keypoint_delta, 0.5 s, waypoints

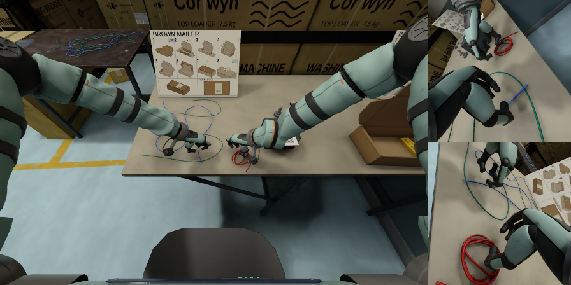R 87 511 336, 0 100 0, -71 0 71, 18, tips 14 18 91, 14 60 91, 5 36 63. L -60 508 337, 0 100 -1, -96 0 -29, 12, tips 14 -22 90, 14 -56 91, 5 -37 62. Base. Head 0 49. Camera 1411, 0 80 60, 100 0 0

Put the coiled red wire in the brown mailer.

R500523499503500497497501504t500500500i500500500m500501500 L500526499504501502496501500t500500500i500500500m500501500 B500500500
